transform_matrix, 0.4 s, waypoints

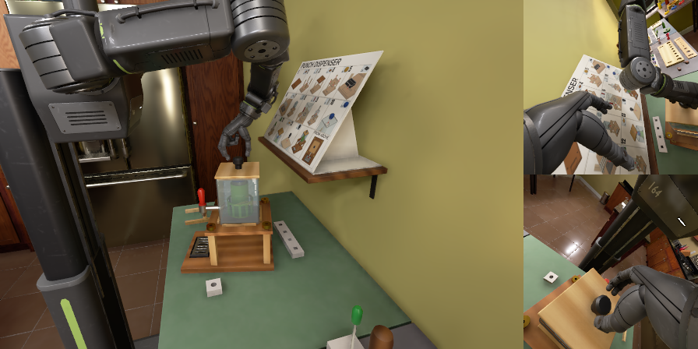R 374 -26 339, 9 -1 -100, -98 15 -9, 43, tips 13 11 105, 20 67 105, 6 67 105, -8 33 56, -18 33 50. L 494 102 553, 0 0 -100, -50 87 0, 79, tips 12 7 104, 20 -86 105, 6 -85 105, -8 -33 55, -18 -33 50. Base. Camera 243 -731 549, 26 90 -36, 96 -29 -2
right matrix: -0.152 -0.984 0.087 0.374 -0.988 0.152 -0.011 -0.026 -0.003 -0.088 -0.996 0.339; gripper: 0.043; thumb: 0.013 0.011 0.105; index: 0.020 0.067 0.105; middle: 0.006 0.067 0.105; ring: -0.008 0.033 0.056; little: -0.018 0.033 0.050
left matrix: -0.866 -0.500 -0.001 0.494 -0.500 0.866 0.001 0.102 0.000 0.002 -1.000 0.553; gripper: 0.079; thumb: 0.012 0.007 0.104; index: 0.020 -0.086 0.105; middle: 0.006 -0.085 0.105; ring: -0.008 -0.033 0.055; little: -0.018 -0.033 0.050
base: 0.000 0.000 0.000

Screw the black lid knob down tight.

right matrix: -0.119 -0.989 0.088 0.375 -0.993 0.118 -0.011 -0.027 0.000 -0.089 -0.996 0.339; gripper: 0.044; ring: -0.008 0.034 0.056
left matrix: -0.866 -0.500 -0.001 0.494 -0.500 0.866 0.003 0.100 0.000 0.003 -1.000 0.553; gripper: 0.080; thumb: 0.012 0.006 0.105; index: 0.020 -0.084 0.106; middle: 0.005 -0.085 0.105; little: -0.017 -0.033 0.049
